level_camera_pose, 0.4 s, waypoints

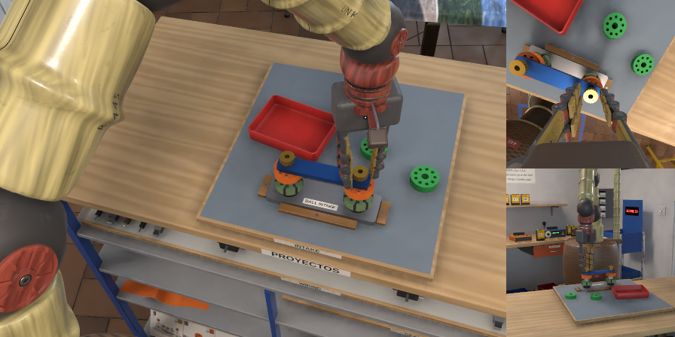R 106 737 578, 0 100 0, 100 0 10, 33. Camera 868, -7 78 62, 100 9 0
R526684395500600500600500510033

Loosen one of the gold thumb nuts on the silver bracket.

R526684395500600500562500422033
